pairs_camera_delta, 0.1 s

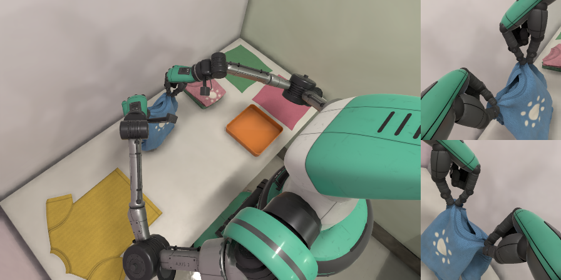R -146 -170 902, -39 45 81, -91 -33 -25, 0, tips 14 39 125, 17 52 126, 6 45 63, -10 43 56, -22 42 51. L -225 -93 856, -9 19 98, 23 96 -16, 0, tips 16 -39 123, 17 -53 124, 7 -45 63, -10 -43 56, -22 -41 51. Base. Camera 992, 10 -46 -88

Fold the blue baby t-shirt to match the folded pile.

R: position x=+13 y=+22 z=+8 rotation rx=+0.0 ry=-0.6 rz=+0.2 grip=+1 thumb thumb_x=+3 thumb_y=+23 thumb_z=-9 index index_x=+4 index_y=-23 index_z=-10 middle middle_x=+0 middle_y=+0 middle_z=+0 ring ring_x=+0 ring_y=+0 ring_z=+0 little little_x=+1 little_y=-1 little_z=+0 | L: position x=+13 y=+21 z=+8 rotation rx=+0.6 ry=+0.0 rz=+0.0 thumb thumb_x=+1 thumb_y=-16 thumb_z=-6 index index_x=+3 index_y=+16 index_z=-7 middle middle_x=+0 middle_y=+1 middle_z=+0 ring ring_x=+1 ring_y=+0 ring_z=+0 little little_x=+0 little_y=+0 little_z=+0 | base forward=+0 left=+0 turn_left=+0.0
